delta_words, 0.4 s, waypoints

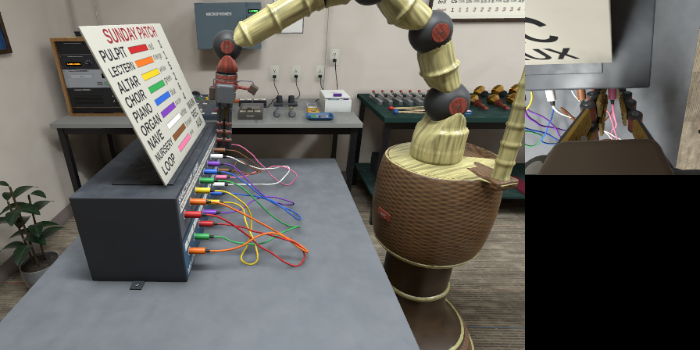R -121 342 993, -9 100 0, 1 0 100, 18. Base. Camera 494, 0 42 91, 100 1 0

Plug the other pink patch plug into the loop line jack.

R right 11 up 26 tipaway 0
